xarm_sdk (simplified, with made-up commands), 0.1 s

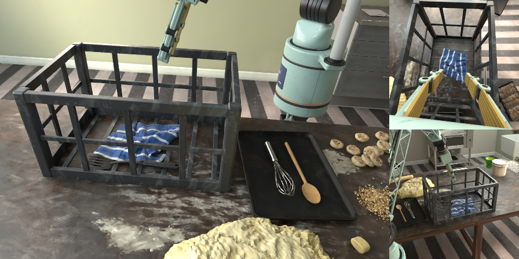R 656 575 361, 32 4 -95, -9 -99 -7, 75. Camera 538 1450 691, 2 -81 -58, -100 -5 3
arm.set_servo_cartesian([655.7, 575.4, 361.1, -175.9, -18.5, -6.4])
arm.set_gripper_position(363)

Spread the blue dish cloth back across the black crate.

arm.set_servo_cartesian([656.3, 579.0, 376.2, -175.1, -18.7, -6.7])
arm.set_gripper_position(362)
